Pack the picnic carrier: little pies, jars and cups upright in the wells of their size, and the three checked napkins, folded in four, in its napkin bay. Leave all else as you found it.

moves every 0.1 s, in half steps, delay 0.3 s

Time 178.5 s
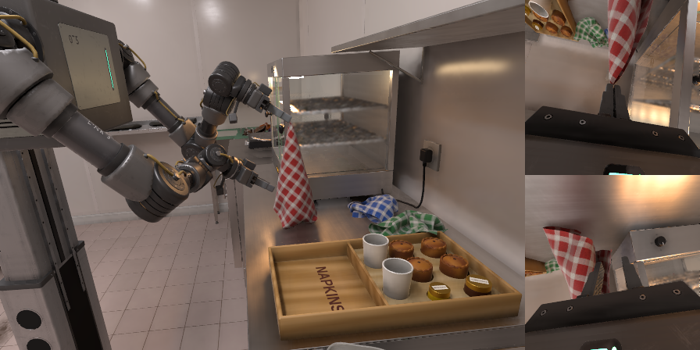C517 R501591499577557527466500594033e440558412 L518536487582558499501500600001e440561531

Re534478487
Re534476487
R504502501e526482492
R510508504e512490498
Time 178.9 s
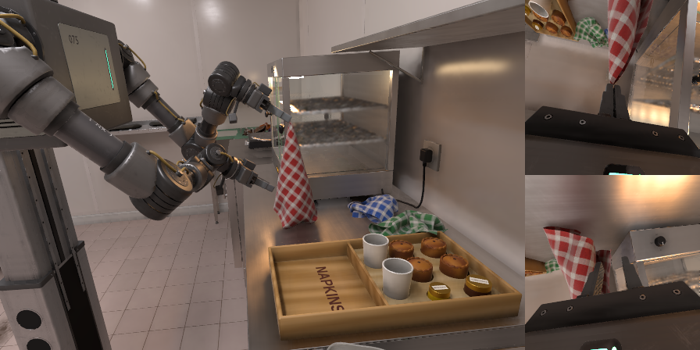C517 R501591499578557527466501594033e442557411 L518536488582558499501500600001e440561531

R517516507e499498506
R527520510e492502513
R531524511e489502519
R531526511
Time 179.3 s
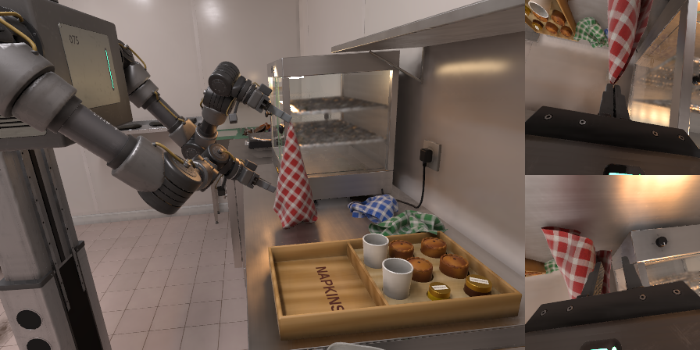C517 R502592499578557527466501594033e447553410 L518536488582558499501500600001e440561531

R527522508
R521516507
R514510504
hold
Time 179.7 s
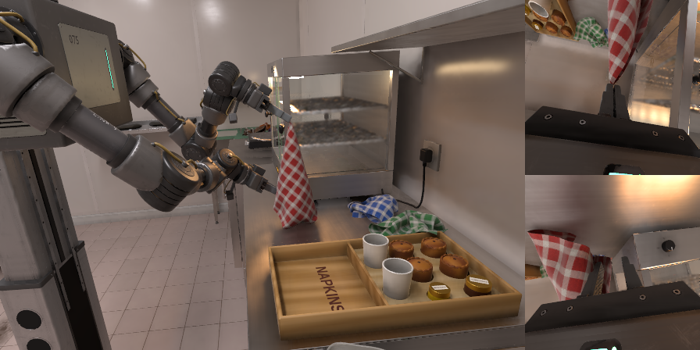C517 R508597501578557527467501594033e446553413 L518536488582558499501500600001e440561531

hold
R498500500500500500483
hold
R500500500
hold
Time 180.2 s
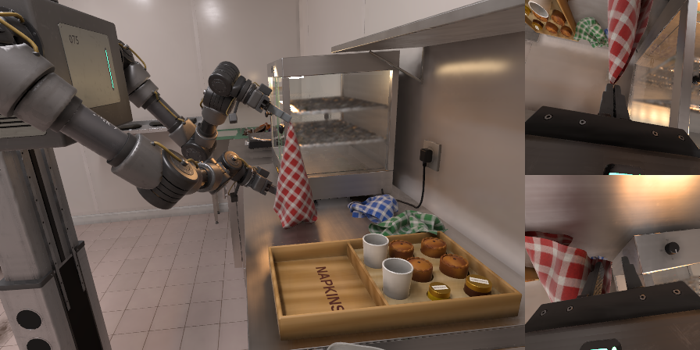C517 R511599502577557527466500594033e445553416 L518536488582558499501500600001e440561531

hold
R500498500500500500484
hold
hold
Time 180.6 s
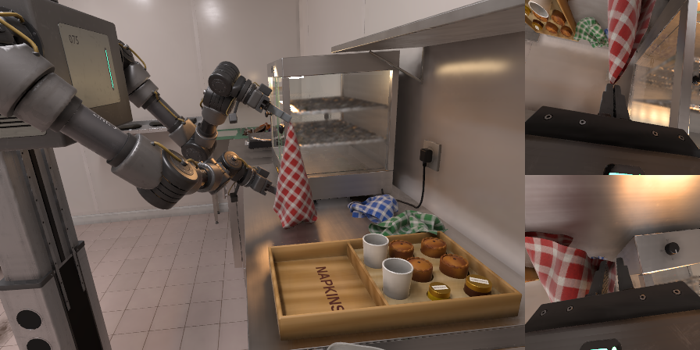C517 R511599502577557527466501594016e445553416 L518536488582558499501500600001e440561531

hold
hold
hold
hold
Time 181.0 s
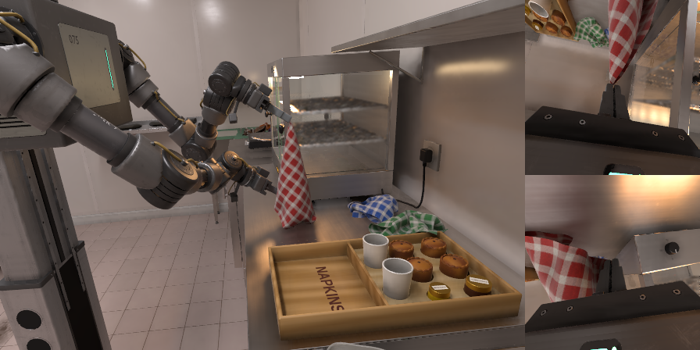C517 R511599502577557527466501594002e445553416 L518536488582558499501500600001e440561531

hold
hold
hold
hold
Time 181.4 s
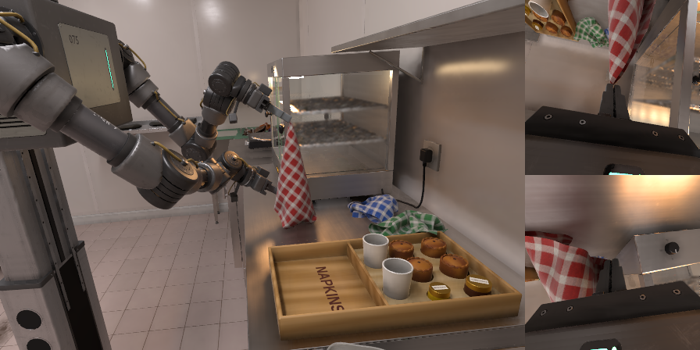C517 R511599502577557527466501594002e445553416 L518536488582558499501500600001e440561531

hold
hold
hold
hold
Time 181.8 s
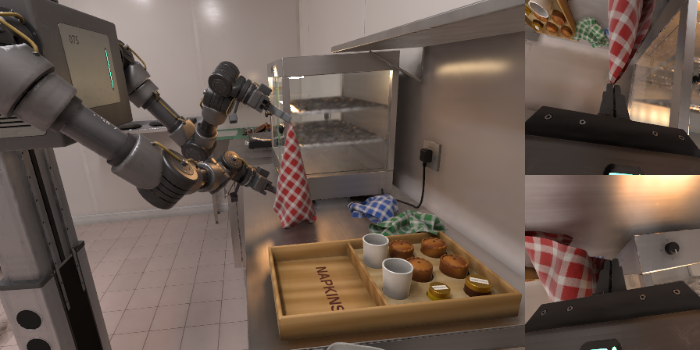C517 R511599502577557527466501594002e445553416 L518536488582558499501500600001e440561531

hold
hold
hold
hold
R492496489
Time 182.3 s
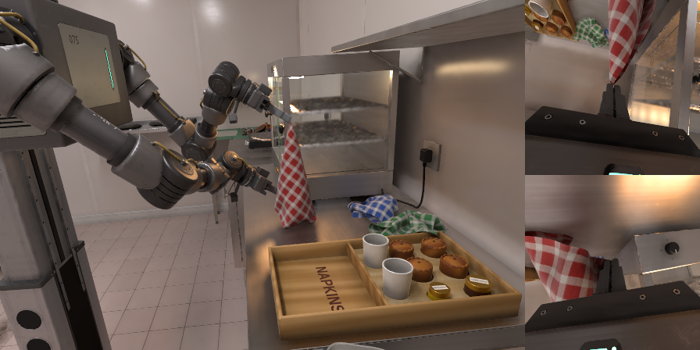C517 R511599502577557527466501594002e445553416 L518536488582558499501500600001e440561531

R481490477500502500500 L500500502
R469484463502504500500 L498500502
R463482454500506500500 L498500502
R460480447500506500500 L497500504
R460478447500506500500 L497502506
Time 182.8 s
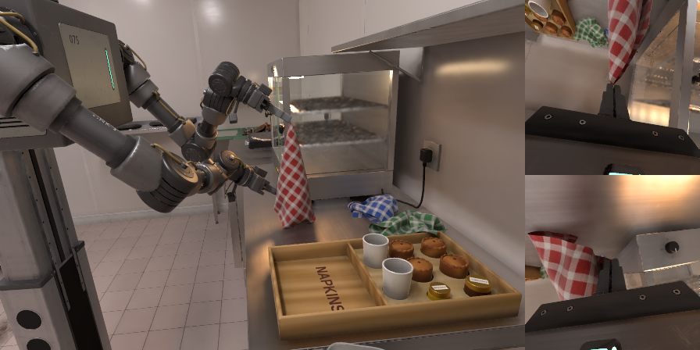C517 R508598499578557527467500594002e445554413 L518536488582558499501500600001e440561531

R464478446500506500500 L495502505
R468476444500506500500e544468464 L495502505
R476472435500508500500 L495502505
R485468429 L493502505
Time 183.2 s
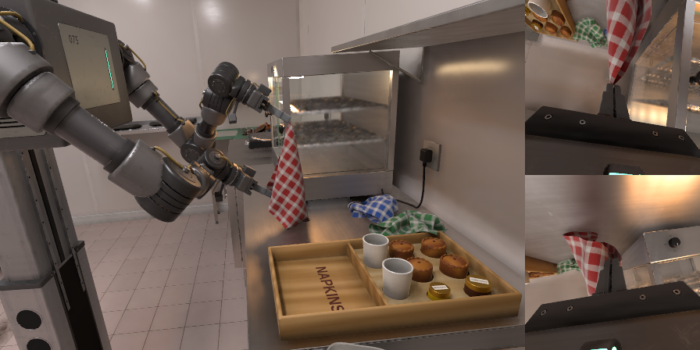C517 R500593489578557524470500596002e449554403 L517536489582558499501500600001e439561531

R493466426498506502500 L491502507
R502464425498508502500 L489502506
R506462426500508502500 L489502508
R507460428500506502500 L491502509
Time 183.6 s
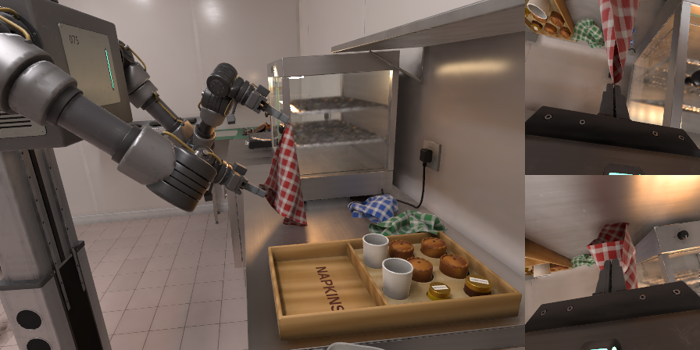C517 R495588477579557522474500596002e458546394 L516537490582558499501500600001e438562532

R509456431500506500500 L491502509
R513452433500506500500 L491500509
R518446440498506500500 L489500508
R519442446 L489502508
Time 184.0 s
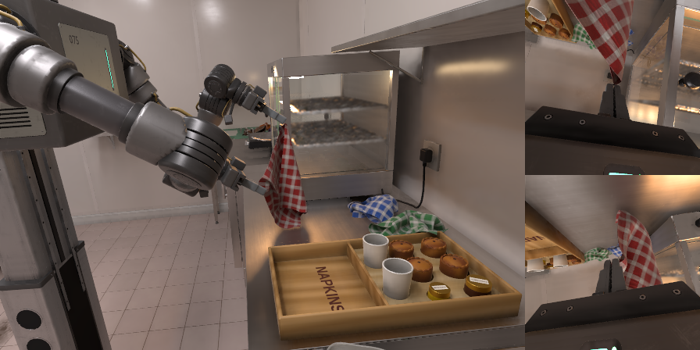C517 R495580461579559518478500598002e468533385 L514537492582558499501500600001e436563533

R522438451500504500500 L489502508
R524436453 L489502508
R524434453500504500500e505466452 L489502508
R523434457500504498500 L491502509
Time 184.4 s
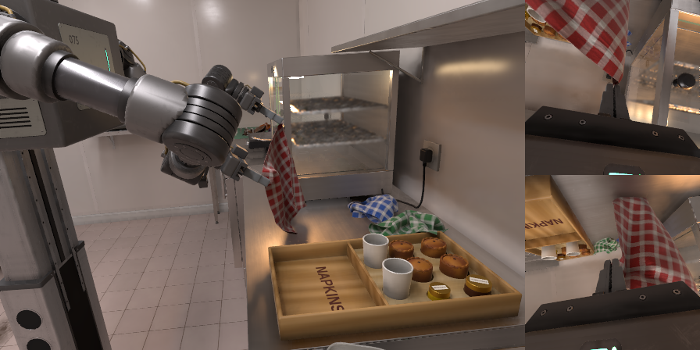C517 R499569448580559515481500598002e474521376 L512538493582558499501500600001e434564533

R523434467 L489502508
R524438475500502498500 L489502508
R525438482 L489500508
R525438484501502496500e502480486 L489500508
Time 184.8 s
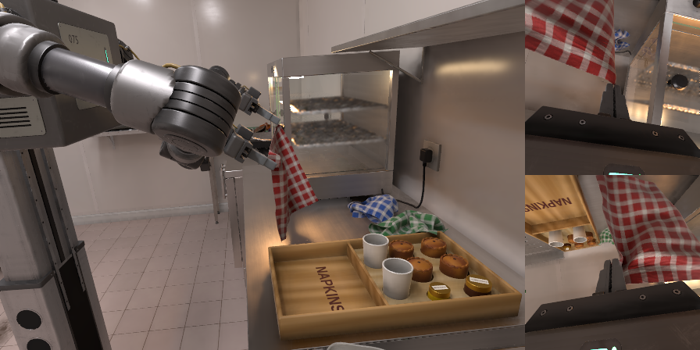C517 R503557440580559514483500598002e475514366 L510538495582558499501500600001e432565535

R521450485e504480490 L491502507
R514464488e500494490 L495502507
R509480491 L497502508e500498512
hold
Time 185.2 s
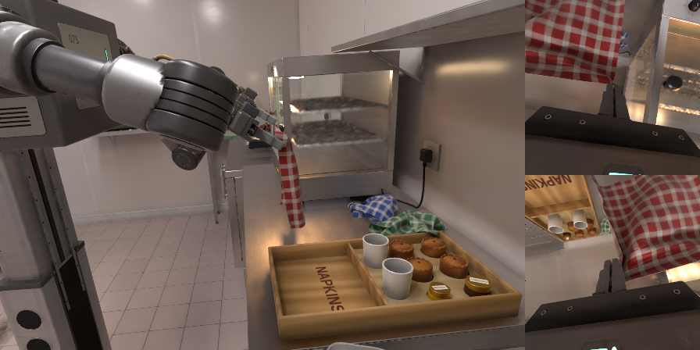C517 R508542436581557514483500599002e475512361 L507538496582557498502501600001e430566535

hold
hold
hold
hold
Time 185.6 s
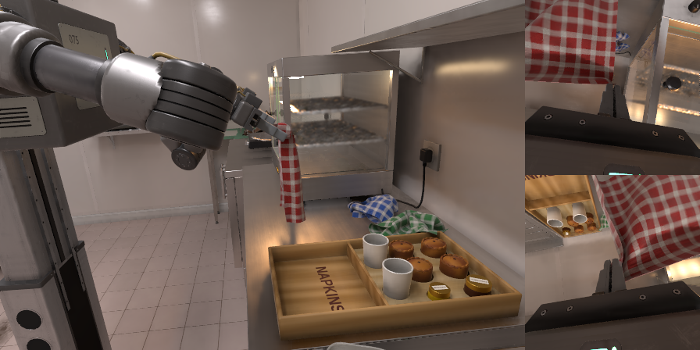C517 R509539435581557514483501598002e475512360 L506538495582557497502501600002e429566536

hold
hold
hold
hold
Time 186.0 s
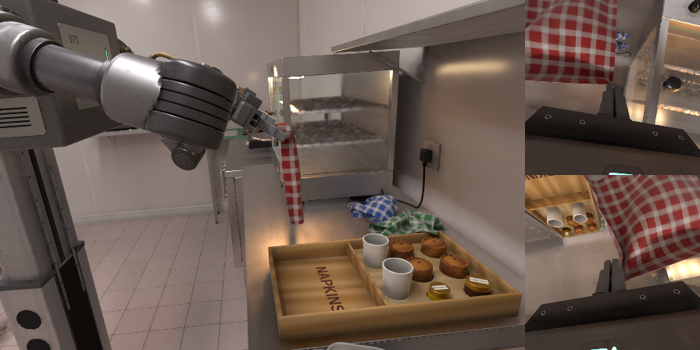C517 R509539435581557514483501598002e475512360 L506538495582557497502501600002e429566536

hold
hold
hold
hold
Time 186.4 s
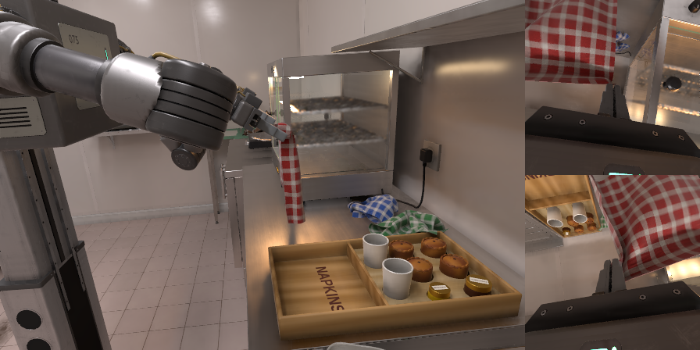C517 R509539435581557514483501598002e475512360 L506538495582557497502501600002e429566536

hold
hold
hold
hold
hold
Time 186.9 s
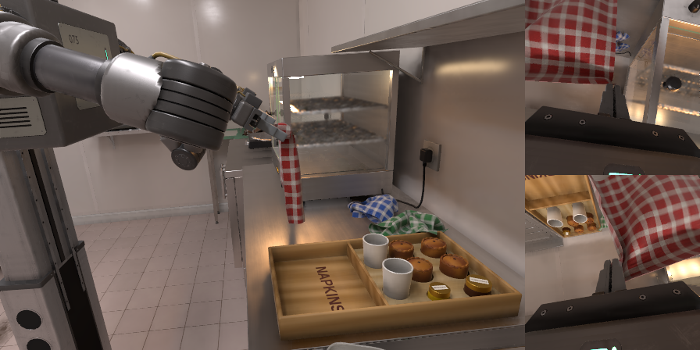C517 R509539435581557514483501598002e475512360 L506538495582557497502501600002e429566536

hold
hold
hold
hold
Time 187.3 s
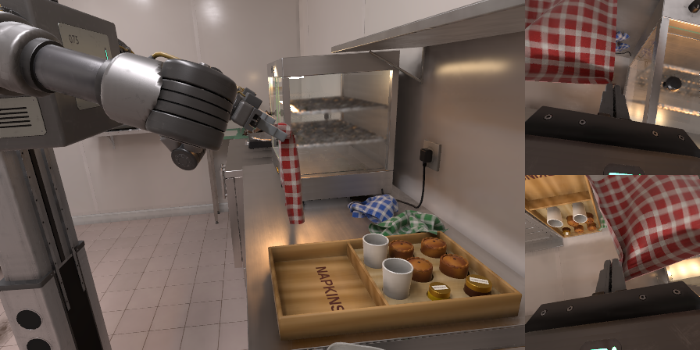C517 R509539435581557514483501598002e475512360 L506538495582557497502501600002e429566536

hold
Re495508491
Re484534485
Re475554480
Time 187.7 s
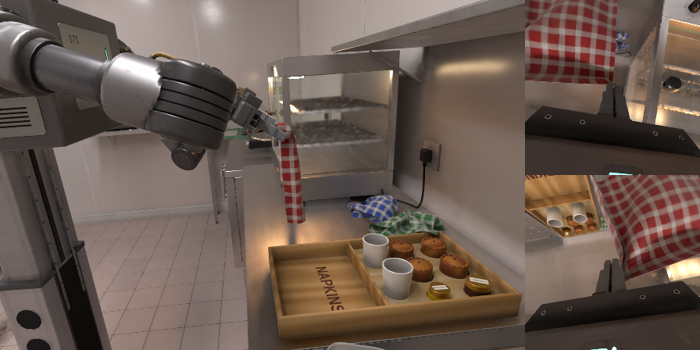C517 R509539435581557514483501598002e475512360 L506538495582557497502501600002e429566536

Re469564481
Re466566483
Re463566490
Re462566496
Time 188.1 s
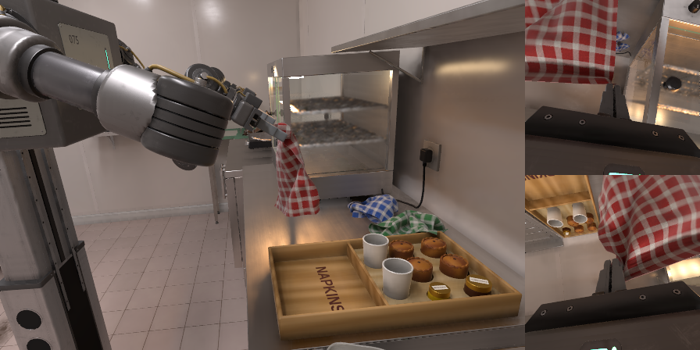C517 R509539436581557514483501599002e472518359 L506538496582557497502501600002e429566536

Re462564500
Re461562506
R501500494500500500500e462554508 L500500510
R503500496494496499500e474536510 L502502510
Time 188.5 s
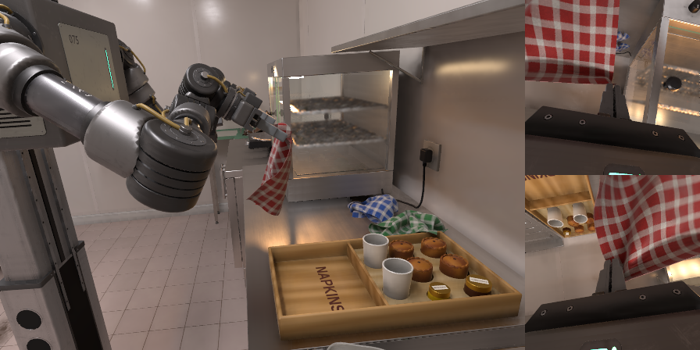C517 R509539435581557514483501598002e465532358 L506538495582557497502501600002e429566536

R504502499486492498500e486522510 L506504513
R506502501476486496500 L508504513
R508504503472482498500 L510504516502494500500
R509502506470480497500 L510504516
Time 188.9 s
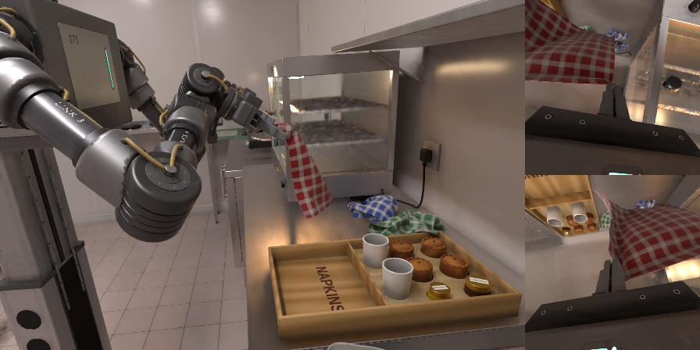C517 R510539435581558514481503598002e458542360 L506538496582557497502501600002e429566536

R507502507470480497500 L508504513
R507502507468480497500 L508504513
R505504505468480497500 L508504511502496502500
R507504505468480497500 L508504511
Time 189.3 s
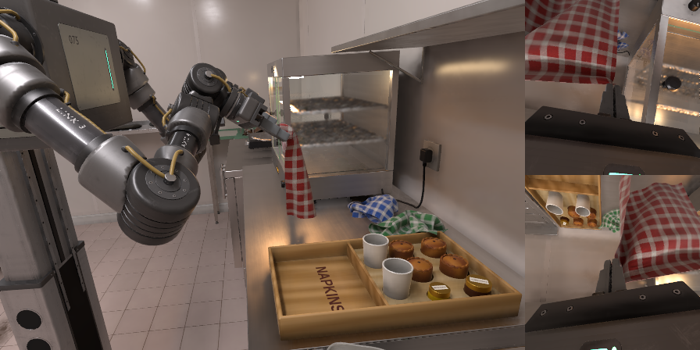C517 R511539436580559513469521593002e457545363 L508539497582557499501501600001e429566537

R507504507468480497500 L509502509502496500500
R507504509468478497500 L509502509
R507502509468478497500 L509502509
R507504509468478497500 L509502509502498500500
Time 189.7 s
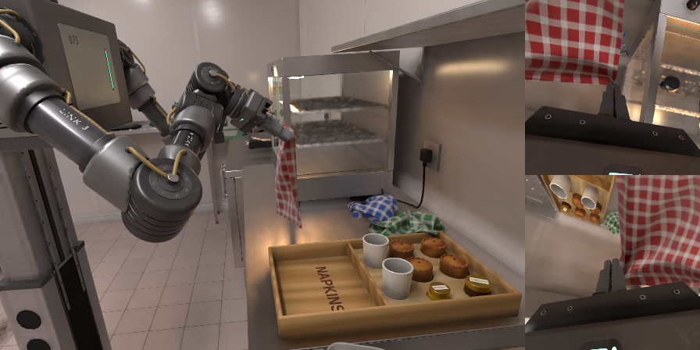C517 R512540438579560511457542580002e457546366 L509539499582558500500501600001e430566537

R507502509468478497500 L507502507
R507504509468480497500 L507502505500496500500
R507502509468480497500 L507502505
R507502509468478497500 L509502507
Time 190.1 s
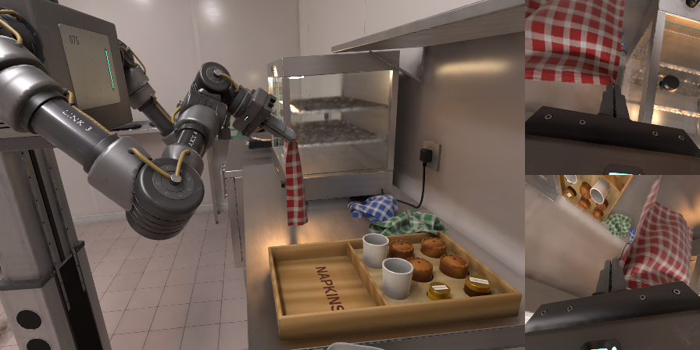C517 R514540439579561510447559561002e457546369 L511540500582558501498500600001e430565538

R507502509468478499500 L507502507
R507502507468478497500 L507502505500498500500
R507500507468478497500 L507500505
R507502509470480497500 L507500505
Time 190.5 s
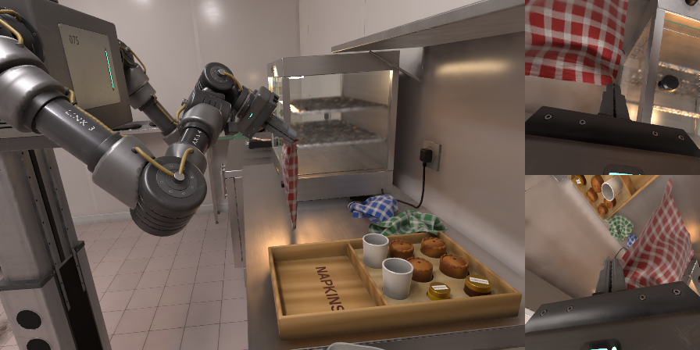C517 R516541441579561507441571538002e458547372 L513540502582558503497500600001e430565539

R507502509472482498500 L507502505500498500500
R505502507476484498500 L505502505
R504500503484488499500 L504500503
R502500500492494499500
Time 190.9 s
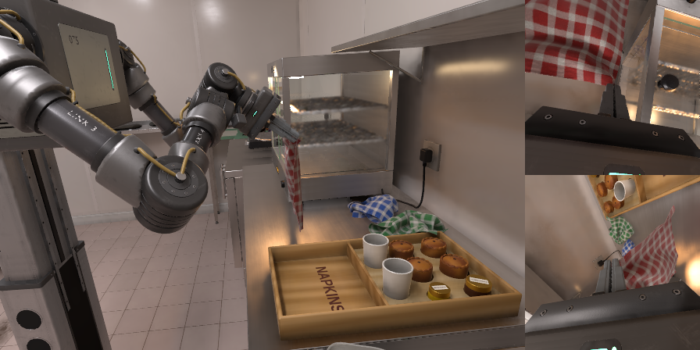C517 R517541443579561506438577515002e458547375 L514541503582558503496500600001e431565539

hold
hold
hold
hold
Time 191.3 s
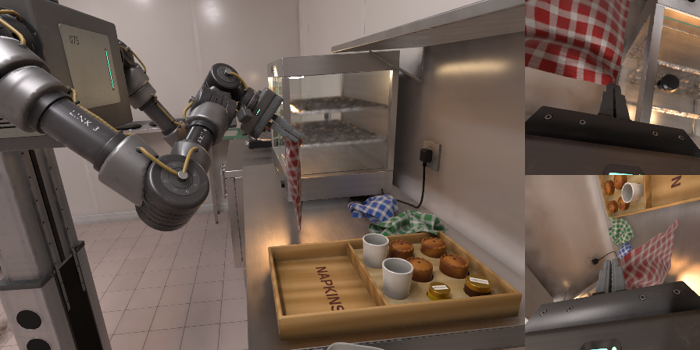C517 R518541444579561505439579496002e458547376 L515541503582558504495500600001e431564539

hold
hold
L500500500
hold
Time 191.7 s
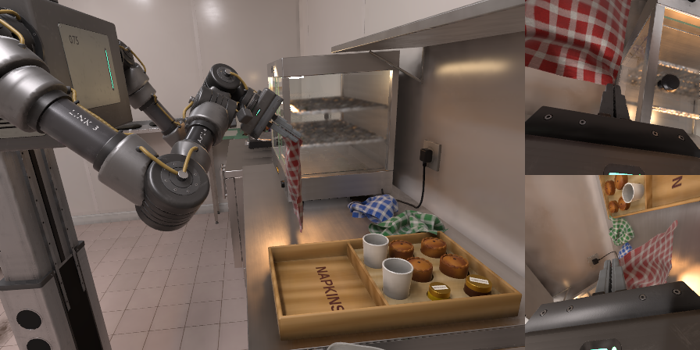C517 R518541444579561505439579496002e458546376 L515541503582558504495500600001e431564539

hold
hold
hold
hold
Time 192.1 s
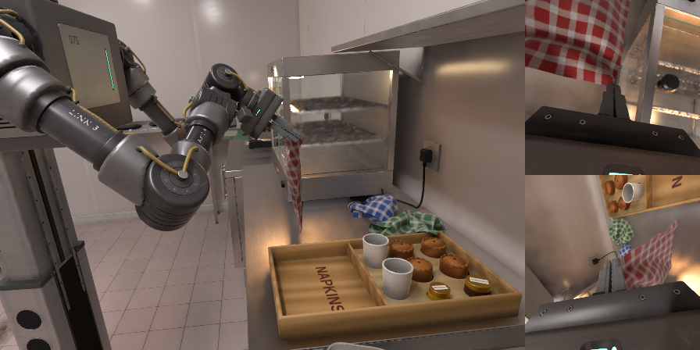C517 R518541444579561505439579497002e458546376 L515541503582558504495500600001e431564539

hold
hold
R504506499500500502500 L504506501
R511516496 L510516502
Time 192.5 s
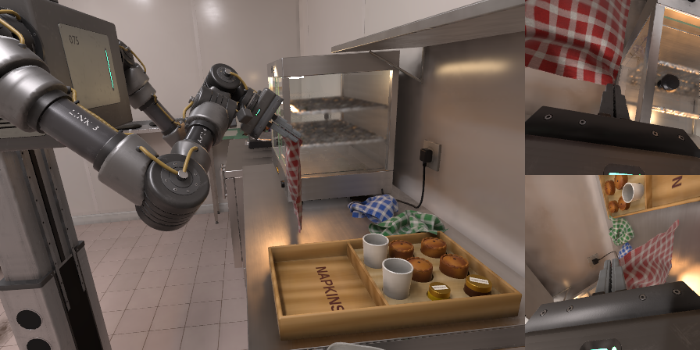C517 R518541444579561505439579497002e458546376 L515541503582558504495500600001e431564539

R517526493500500502500 L518526501
R522532491499500504500 L520532501
R514540490499500506500 L512540500
R499546492499500506500 L498546500500500502500
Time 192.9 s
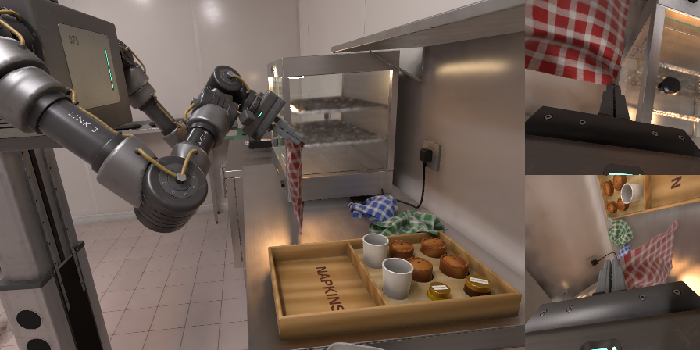C517 R519543443578562504438579497002e458547376 L516543503581558504495500600001e431565540

R479544493499500508500 L480544499499500506500
R462542494498500510500 L464542498499500506500
R454540495498500510500e480516487 L454540497499500506500
R454542497499500508500e482512483 L452540496501500508500
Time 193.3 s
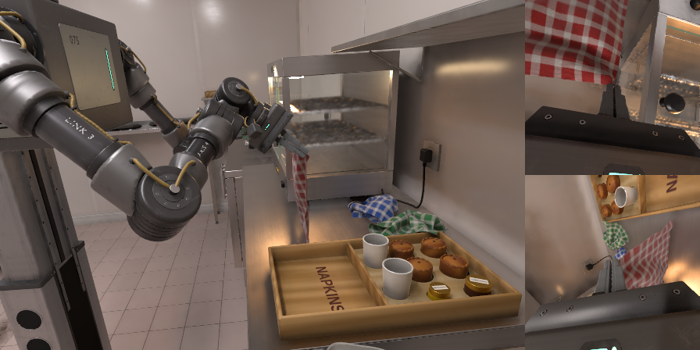C517 R522551442576565504436576497002e454551375 L519551504581558504495500600001e429564545

R454542499501500508500e480514485 L452544497501502508500
R452544497500500510500e478518486 L452544497499500508500
R450544496498500510500 L450544496499500508500
R448544498498500510500 L448542496499500508500
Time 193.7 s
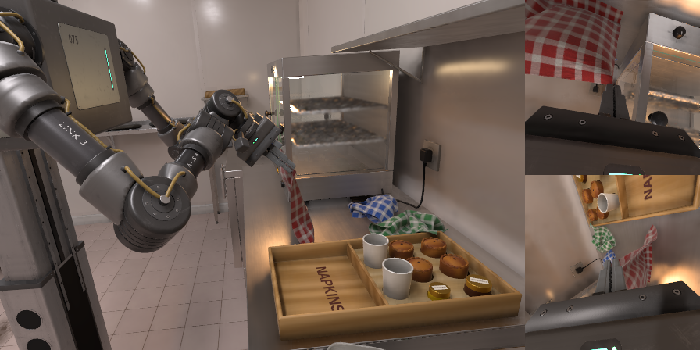C517 R512560441572570504431572496002e450554372 L509560503578562504495500600001e423564551

R450542496498500510500 L450544498501500508500
R450542496500500510500 L450542498501500508500
R452542497500500510500 L452542497499500508500
R454540497498500510500 L454540497499500506500
